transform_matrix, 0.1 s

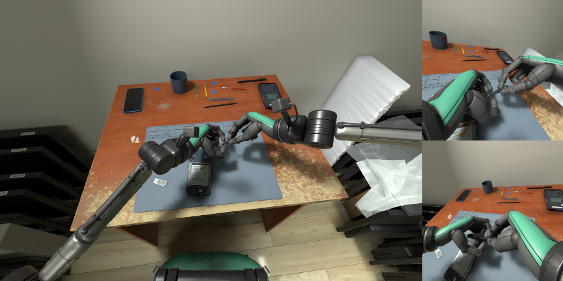R 457 -57 860, -12 71 -70, 99 10 -7, 0, tips 12 38 124, 21 48 122, 4 55 123, -9 33 67, -19 34 62. L 455 -44 825, 0 -80 -60, -100 0 0, 10, tips 17 -29 107, 18 -65 108, 6 -43 74, -10 -40 66, -21 -40 60. Base. Head 0 44. Camera 148 0 1258, 60 0 -80, 0 -100 0
right matrix: -0.019 0.993 -0.118 0.457 0.700 0.097 0.708 -0.057 0.714 -0.069 -0.696 0.860; gripper: 0.000; thumb: 0.012 0.038 0.124; index: 0.021 0.048 0.122; middle: 0.004 0.055 0.123; ring: -0.009 0.033 0.067; little: -0.019 0.034 0.062
left matrix: 0.001 -1.000 0.004 0.455 -0.601 -0.004 -0.799 -0.044 0.799 -0.002 -0.601 0.825; gripper: 0.010; thumb: 0.017 -0.029 0.107; index: 0.018 -0.065 0.108; middle: 0.006 -0.043 0.074; ring: -0.010 -0.040 0.066; little: -0.021 -0.040 0.060
base: 0.000 0.000 0.000
head: 0.003 0.766

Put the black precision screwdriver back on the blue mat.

right thumb: 0.011 0.046 0.122; index: 0.020 0.047 0.122; middle: 0.005 0.049 0.120; little: -0.018 0.034 0.063
left matrix: 0.001 -1.000 0.005 0.455 -0.601 -0.004 -0.799 -0.043 0.799 -0.002 -0.601 0.825; gripper: 0.003; thumb: 0.017 -0.034 0.107; index: 0.018 -0.060 0.108; ring: -0.010 -0.040 0.065
head: 0.004 0.766
